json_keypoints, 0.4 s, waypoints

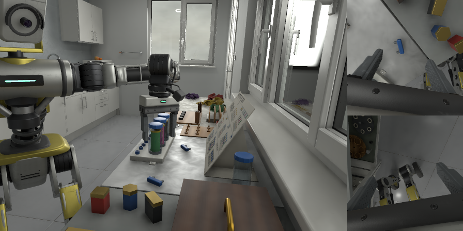R 361 -240 181, 0 0 -100, -30 -95 0, 110. L 348 328 190, 0 0 -100, -12 -99 0, 80. Base. Camera 927 -36 420, -79 57 -24, 58 82 3
{"right": {"points": [360.9, -239.9, 300.8, 380.0, -177.6, 180.9, 341.4, -301.7, 180.7]}, "left": {"points": [347.2, 328.5, 310.0, 341.9, 278.5, 190.2, 353.5, 377.4, 189.8]}, "base": [0.0, 0.0, 0.000]}

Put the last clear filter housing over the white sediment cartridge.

{"right": {"points": [361.0, -240.0, 300.7, 380.1, -177.7, 180.8, 341.4, -301.8, 180.6]}, "left": {"points": [428.4, 450.8, 302.8, 419.6, 402.1, 182.6, 438.9, 499.8, 182.9]}}
